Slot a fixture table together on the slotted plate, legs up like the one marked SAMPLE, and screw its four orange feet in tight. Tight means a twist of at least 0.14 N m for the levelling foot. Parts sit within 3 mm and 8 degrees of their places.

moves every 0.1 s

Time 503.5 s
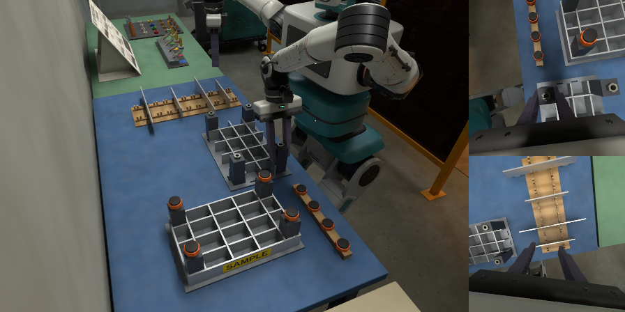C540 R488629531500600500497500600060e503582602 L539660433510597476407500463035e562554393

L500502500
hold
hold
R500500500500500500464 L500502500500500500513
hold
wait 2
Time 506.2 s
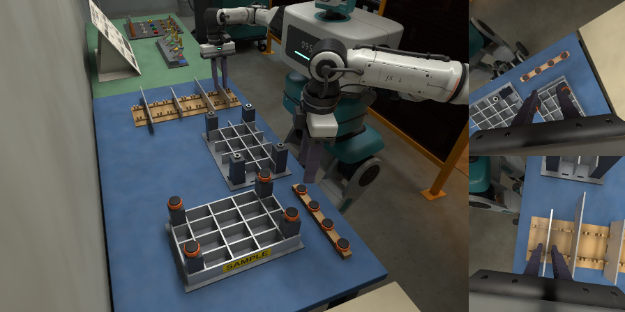C540 R492664544506598483407500464024e529613616 L547629383500600501502501400048e620569366

R499511501
R500506500 L499500500
R500503500
hold
L500500500
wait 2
R500500500500500500476
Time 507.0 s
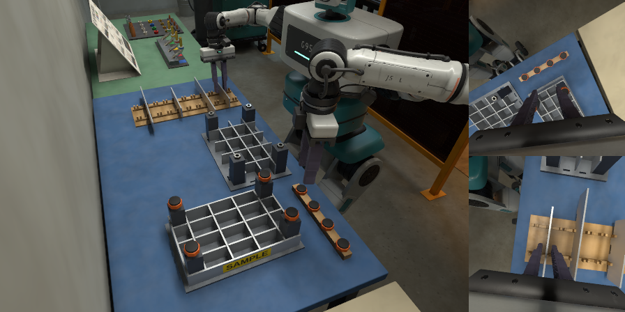C540 R491667545506598484407500464024e530613616 L547629382500600501502501400048e620569366

hold
hold
hold
hold
hold
R500492500e499504499
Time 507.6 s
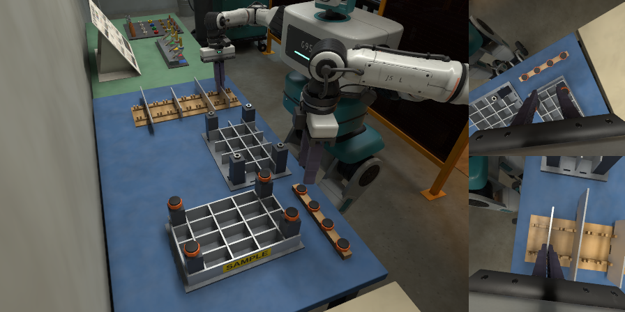C540 R491667545506598484407500464003e530613616 L547629382500600501502501400048e620569366

R500477500e493501497
R500462499e487496497
R500452499e481492496
R501449496500498500500
R503450488500496500500
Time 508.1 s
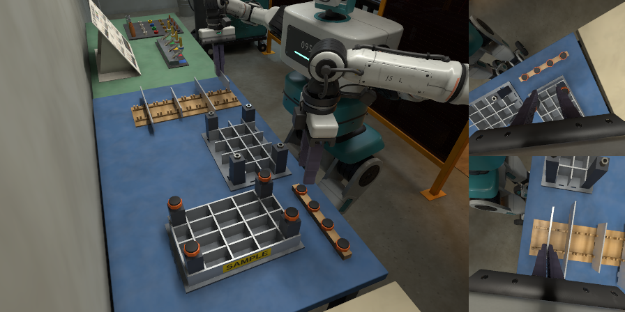C540 R491649544506598483407499464003e522610614 L547629382500600501502501400048e620569366

R506459475500491500500
R509473462500486500500
R512485453500483499500
R513492449500482499500
R512496448499482500500e466456466
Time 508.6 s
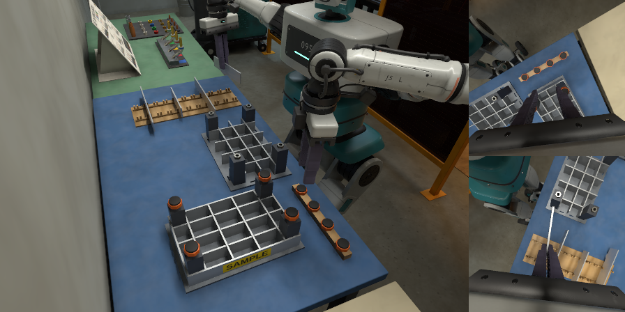C540 R497632523510599488420501440003e502587603 L547629382500600500502500400048e619569366

R512499448498482500500e470459461
R512500448498482500500e472464455
R513500448499481499500e473469449
R512500448499481500500e477473445
R512500448498482500500e481480443
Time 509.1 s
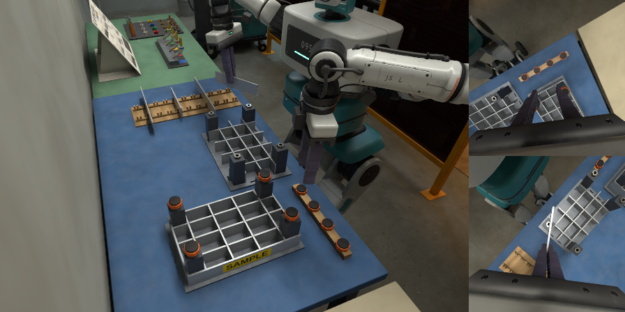C540 R504632495514599492446501416003e486567575 L547629382500600500502500400048e619569366

R512500448498482500500e485485442
R512500448499481500500e489488440
R512500448499481500500e493493441
R511500448499482499500e497498442
R511499448498482499500e501501443
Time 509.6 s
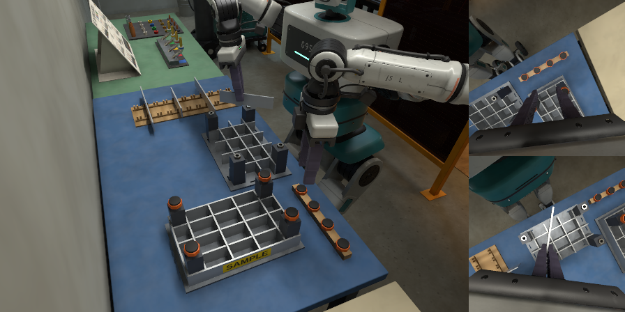C540 R511632467517599497478501402003e481561541 L547629382500600500502500400048e619569366

R511500448498482500500e505503443
R511500448499481500500e509506444
R511500448499481500500e513509444
R510502449498482500500e517510446
R510506449498482501500
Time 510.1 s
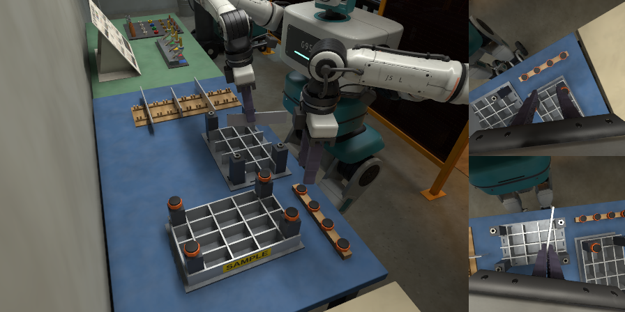C540 R518632438518598503514501401003e488565509 L547629382500600501502501400048e619569366

R509515453499483501500
R507526458499485500500
R504537470499490500500
R500547486
R498549496499499501500
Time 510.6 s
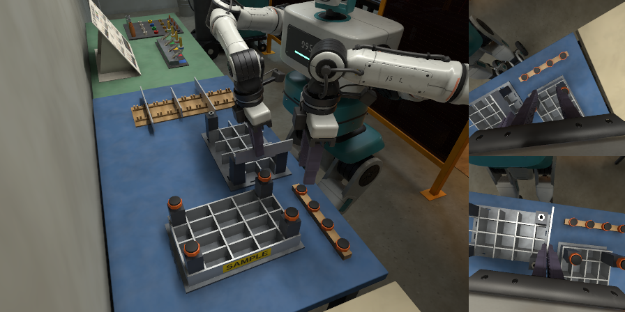C540 R523649420516598507535500406003e497578489 L547629382500600501502501400048e620569366

R498544500
R499533500
R499521501e498508501
R499511501e499503501
R499505500e500502500
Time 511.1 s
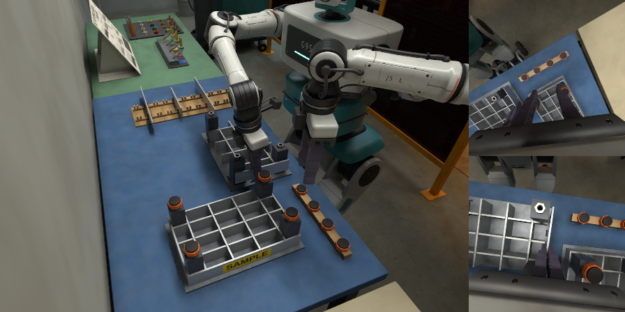C540 R522665420516599506536500407003e496585488 L547629382500600501502501400048e620569366

Re500502500
R500500500
hold
hold
R499501502
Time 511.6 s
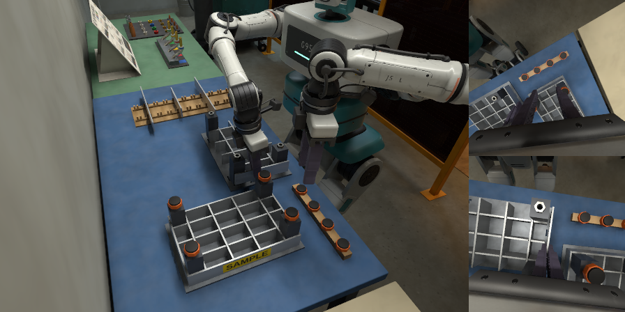C540 R522666420516599506536500407003e496586488 L547629382500600501502501400048e620569366

R498503504500499499500
R498503503
R499502501
R500503501
R500504501
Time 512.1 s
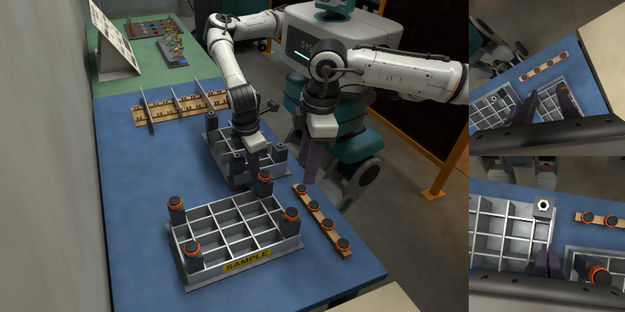C540 R522668421517598506537500407003e495587489 L547629382500600501502501400048e620569366

R500505500
R500504500
R500502500
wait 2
R500503500500500501520
hold
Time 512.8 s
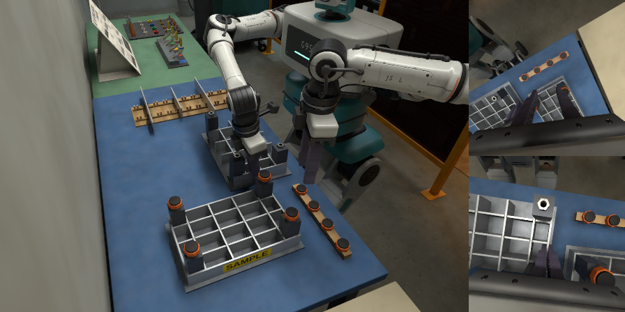C540 R521669421516598506536500407003e495587489 L547629382500600501502501400048e620569366

hold
hold
hold
hold
R500491500
R500476500
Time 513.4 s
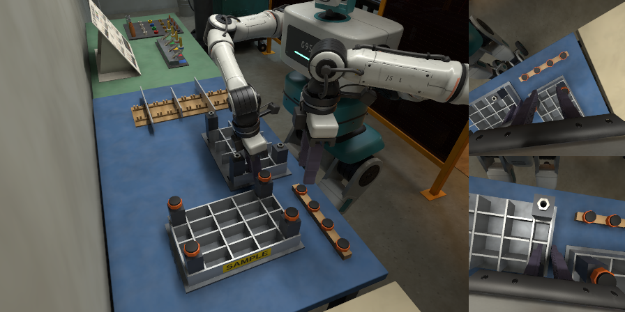C540 R522668421516599506536500407023e495587489 L547629382500600501502501400048e620569366

R499462502500501500500
R496454506500502500500e498472511
R489457516500507500500
R480467529500513501500
R473480539500516501500
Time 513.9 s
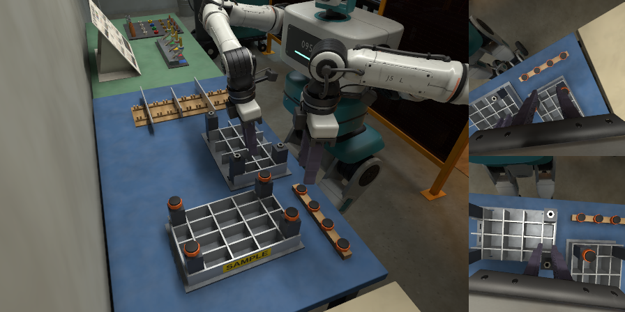C540 R516647428515599504526500403023e490573499 L547629382500600501502501400048e620569366

R470490543500518502500
R469497544500519502500e481488551
R468500545501519502500e485490551
R468500545501519501500e488494550
R469500545501519502500e492496550
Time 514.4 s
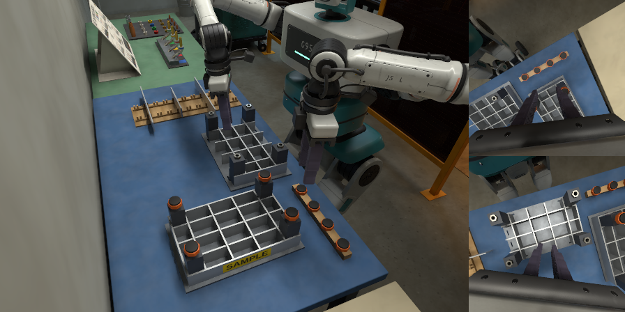C540 R499644453512599498490499400023e480567528 L547629382500600501502501400048e620569366

R469501545501519502500e496497549
R469500545501519502500
R469500545502519502500
R469501545502519502500
R468500545502519502500
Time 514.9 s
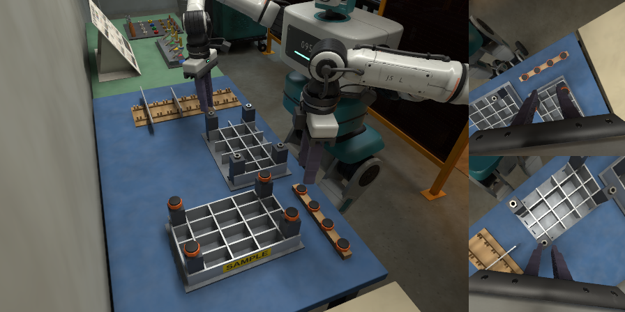C540 R482644477507600495455499411023e479568555 L547629382500600501502501400048e620569366

R469500546502519502500e509504540
R469500545502519502500e511504538
R469500545502519501500e511507535
R468500546503519501500
R469500546503519502500
